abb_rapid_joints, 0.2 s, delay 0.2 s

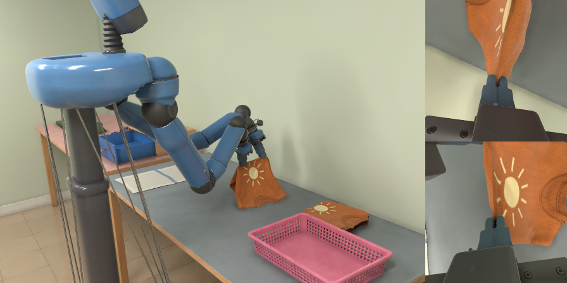R joints -24 27 98 11 -100 21, 584 57 175, 31 35 -89, 18 -94 -31, 4. L joints -9 42 74 9 -95 -159, 714 79 177, 31 -21 -93, -12 96 -26, 4. Torso joints 664. Base. Camera -467 -1427 759, 50 83 -25, 85 -53 -6
T_ROB_R: MoveAbsJ [-24.2,26.8,98.5,11.2,-99.5,21.2], vmax, fine, tool0;
T_ROB_R: g_MoveTo 3.6;
T_ROB_L: MoveAbsJ [-9.0,41.5,73.9,9.2,-95.0,-159.5], vmax, fine, tool0;
T_ROB_L: g_MoveTo 4.3;
Set_torso [663.6];
Set_base [0.0,0.0,0.0];

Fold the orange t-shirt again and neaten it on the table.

T_ROB_R: MoveAbsJ [-24.8,24.7,101.0,11.3,-99.6,22.1], vmax, fine, tool0;
T_ROB_R: g_MoveTo 5.9;
T_ROB_L: MoveAbsJ [-9.1,39.1,77.6,9.1,-96.7,-158.7], vmax, fine, tool0;
T_ROB_L: g_MoveTo 5.9;
Set_base [0.0,0.2,0.0];
